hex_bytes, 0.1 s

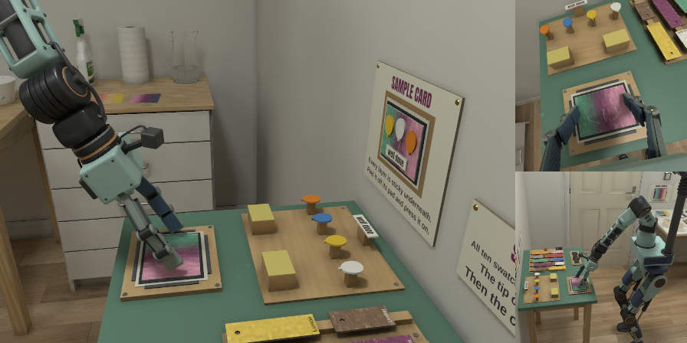R -136 392 602, 48 87 7, 15 0 -99, 95. Camera 428, 0 41 91, 100 -1 0

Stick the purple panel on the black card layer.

8008008008008008008C1
